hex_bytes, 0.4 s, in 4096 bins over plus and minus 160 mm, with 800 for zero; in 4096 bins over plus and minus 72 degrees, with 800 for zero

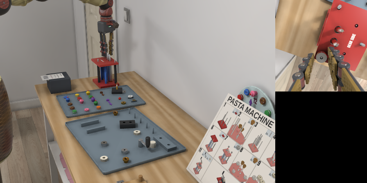R -175 582 2055, 0 100 0, -70 0 -72, 31. Base. Camera 745, 0 37 93, 100 1 0

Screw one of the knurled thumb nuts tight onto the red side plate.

8028068027F88037FFDCC800800800
